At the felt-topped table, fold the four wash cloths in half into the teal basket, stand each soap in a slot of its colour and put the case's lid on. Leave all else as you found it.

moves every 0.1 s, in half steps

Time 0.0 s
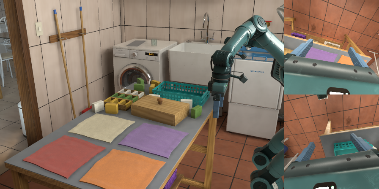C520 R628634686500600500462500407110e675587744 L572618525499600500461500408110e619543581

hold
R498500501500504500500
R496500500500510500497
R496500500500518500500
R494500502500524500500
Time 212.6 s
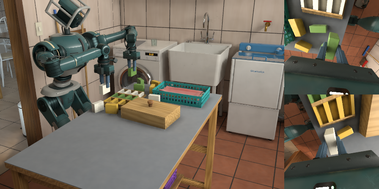C520 R441636656500600500587500450028e386592607 L478636741501600500413501550028e474581816

R496498490 L498500475
R495498484 L499500461500498500500
R493500481500498500500 L499500451
R491500478 L499500442500498500500
R491498475 L499500434500498500500
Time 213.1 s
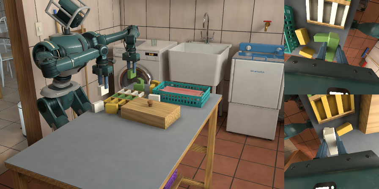C520 R439635651500600500587500451028e382593605 L478636728500600500413500549028e479579805

R491498475 L499502434500496500500
R493500478500498500500 L499502434
R493500478 L502502435500498500500e513488435
R493498478 L502502435500498500500
R494498480500498500500 L502504435500498500500
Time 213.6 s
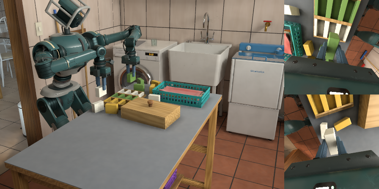C520 R437635645500600500588500452028e377593603 L478637710500600501411500546028e484577786

R495500482 L502506435498498501500
R497500481500498500500 L502510435
R497500481500496500500 L503512437499498498500
R498500482 L503516437
R499500484500498500500 L503518437500498500500
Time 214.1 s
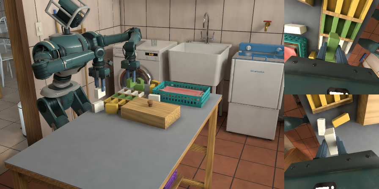C520 R437635640500600500589500454028e373593602 L478640692500600501411500545028e484578768

R502498485500498500500 L503518441
R500498486 L503518448
R501498490500498500500 L503514463
R501500494 L502510473
R501500497 L500504486
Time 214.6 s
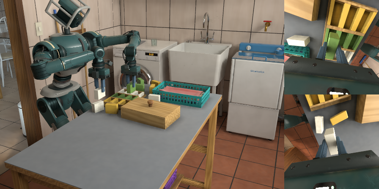C520 R437635637500600500590500456028e372593602 L479644681500600501410500544028e482582755

hold
hold
hold
L501504502500498500500
L501510502
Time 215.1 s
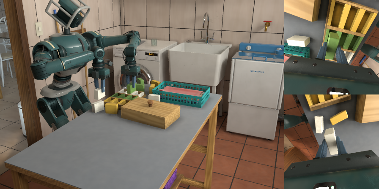C520 R437635637500600500590500456028e372593602 L479645681500600500410500544028e482582755

L500518504
L500522504
L499526503499498498500
L500524500
L500518500498500501500
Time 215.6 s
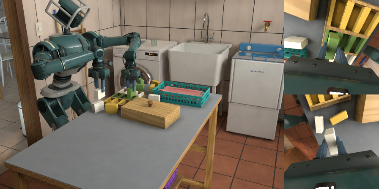C520 R437635637500600500590500456028e372593602 L479651681500600500410500543028e482585755

L500514500
L500508500500500500500
hold
L500498500
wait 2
L500504500
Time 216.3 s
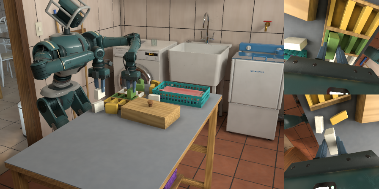C520 R437635637500600500590500456028e372593602 L479653681500600500410500543028e483586755

L500508500
L498512501e499498498
L498510501500502500500
L500510500
L500510500
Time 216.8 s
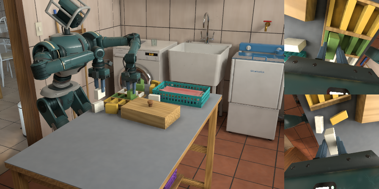C520 R437635637500600500590500456028e372593602 L479655681500600500410500544028e483586755

L500510500
L500510500
L500512500
L500512500
L500510500
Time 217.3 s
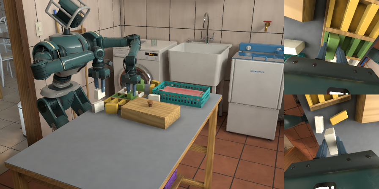C520 R437635637500600500590500456028e372593602 L479659681500600500410500544028e483588755

L500510500
L500500500
hold
hold
hold
hold
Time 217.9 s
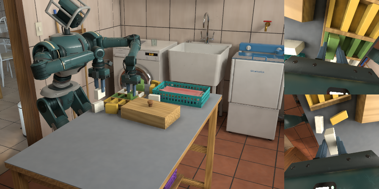C520 R437635637500600500590500456028e372594602 L479659681500600500410500544028e483588755

hold
L501500502500500500514
L499500503500500500509
hold
hold
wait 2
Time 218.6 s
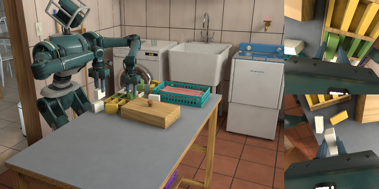C520 R437635637500600500590500456028e372593602 L479659682500600500410500544037e483588755

L502488499
L500474500
L500460500
R501500502 L502452506501504502503
R507500507 L506446525501512502500
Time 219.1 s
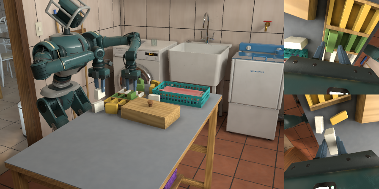C520 R437635637500600500590500456028e372593602 L479651682500600500411500545039e483584756

R512500511 L511448540500518500500
R514498515 L513466546500524500500
R514498515 L512486545502530499500
R515500516 L511498543502532499500
R515500516 L511500540500534500500
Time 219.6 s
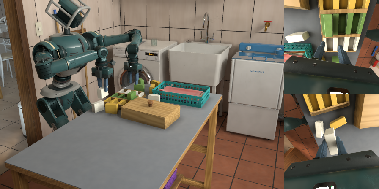C520 R441635641500600500590500456028e377593603 L482643695500600500426500567040e484581768

R516500518 L511500540501534502500
R516500518 L510502541501534502500
R516500518 L509502540500534500500
R516500518 L510500539500534500503
R517500520 L510500539500534500500
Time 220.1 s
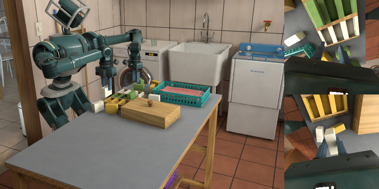C520 R446636646500600500590500456028e383593605 L485643706500600500452500588043e485582779

R517500520 L507502538500534500500
R518500522 L507502538500534500500
R518500522 L509500537502532499500e495498534
R519500523 L506502536502532499500e494496532
R519500523 L506502536500534500500
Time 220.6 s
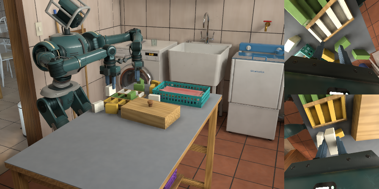C520 R451636652500600500590500456028e390593609 L487644716501600500482500598043e484583789

R521502525 L506502536501534502500
R521502525 L508502535501534502500
R522502527 L506504532500534500500
R522500527 L504504533500534500500
R519500526 L505504530500532500500
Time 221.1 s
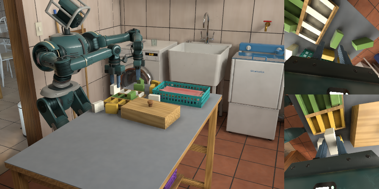C520 R456636658500600500590500456028e397593613 L489645724500600500512500599043e482585799

R517500523 L504504526500526500500
R515500519 L503502519500520500500
R510500512 L501502513502516499500
R504500507 L500502507
R501500502
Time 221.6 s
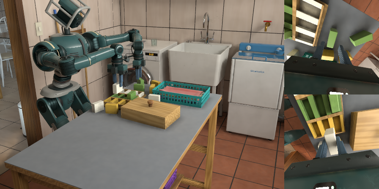C520 R460637663500600500590500456028e401593616 L490645729501600501529499596043e481586803

hold
hold
L501506502
L501512502498500501500
L501520502
L501524502
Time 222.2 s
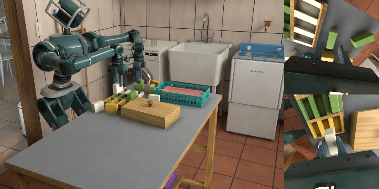C520 R460637663500600500590500456028e401593616 L490649729500600500529500596043e481587804

L499530503500502500500
L498534501
L500534500498500501500e501504497
L500532500e501504497
L500530500e502512499
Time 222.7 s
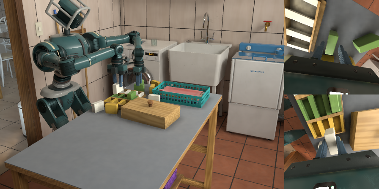C520 R460637663500600500590500456028e401594616 L490658730500600500530501595043e481589803

L500528500
L500522500
L500516500
hold
L500502500
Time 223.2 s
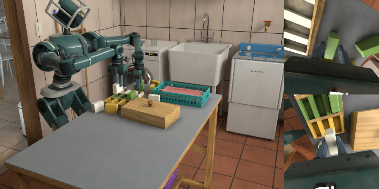C520 R460637663500600500590500456028e401593616 L490662730500600499530501595043e482592803

hold
hold
L500500500500500500460
L500500500500500500460
L500500500500500500462
hold
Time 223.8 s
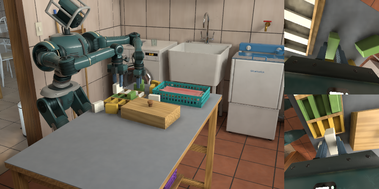C520 R460637663500600500590500456028e401593616 L490662730500600499530501595028e482592803

hold
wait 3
L500488500
R501498502 L500474500
R505498504 L500460500
R508500509 L498452501
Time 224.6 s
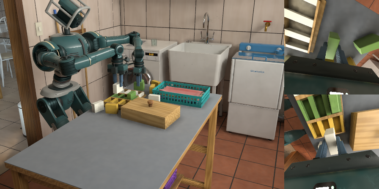C520 R460637663500600500590500456028e402593617 L490657730500600499530501595028e481590803

R511500514 L500452500
R515500519 L501454502
R523502526 L504460510
R529504534 L505466518
R534506542 L505472527
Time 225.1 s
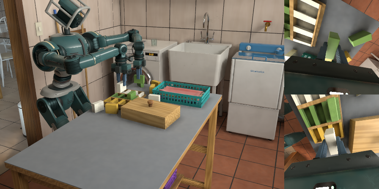C520 R466637669500600500590500456028e408593622 L491646732500600499530501595028e480586806

R537508547499500498500 L507474533
R538510549 L508482535
R535508549 L509488532
R533508548 L508492531
R532508546 L507494529
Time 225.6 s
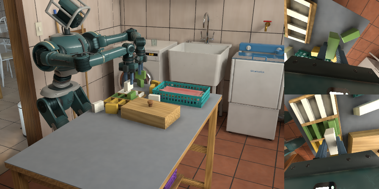C520 R476640682500600500590500456028e418593635 L493641740500600499530501595028e476586814

R532506546 L507496529e487496520
R530506547 L507496529
R530506547 L505496530
R528506548 L505498530
R525506543 L505498527
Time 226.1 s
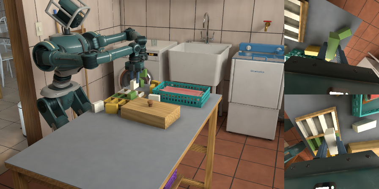C520 R484642695500600500590500456028e425594649 L495640749499600499530501595028e472587820

R522504538 L506498525
R517504530 L505500518
R512502523 L503500512
L502500506
R502500503
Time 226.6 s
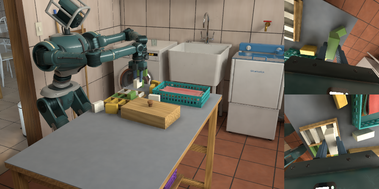C520 R488643702500600500590500456028e428593658 L496640753499600499530501595028e470587824

L500498500
hold
hold
R498504501
R498508501
R498514501
